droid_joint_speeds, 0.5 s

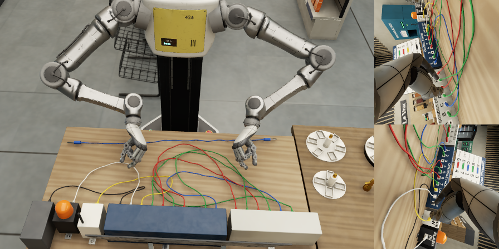R joints 48 53 -85 122 -14 -73 33, 616 -182 95, 65 -50 -57, 62 79 1, 12, tips 15 31 134, 16 70 135, 7 47 80, -11 44 71. L joints 36 74 -76 121 -24 -43 36, 601 301 95, 73 39 -56, -48 88 -1, 12, tips 15 -31 134, 16 -71 135, 7 -47 80, -11 -44 71. Torso joints 752. Base. Camera 1385 49 1246, -65 0 -76, -3 100 3

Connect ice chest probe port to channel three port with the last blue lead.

[-0.25, 0.17, 0.06, 0.24, -0.06, -0.56, 0.20, 0.88, 0.000, 0.000, 0.000, 0.000, 0.000, 0.000, 0.000, 0.000, 0.000, 0.000, 0.000, 0.000, -0.24, -0.04, -0.02, 0.38, 0.00, -0.98, 0.13, 0.89, 0.000, 0.000, 0.000, 0.000, 0.000, 0.000, 0.000, 0.000, 0.000, 0.000, 0.000, 0.000, 0.001, 0.000, 0.000, 0.000]
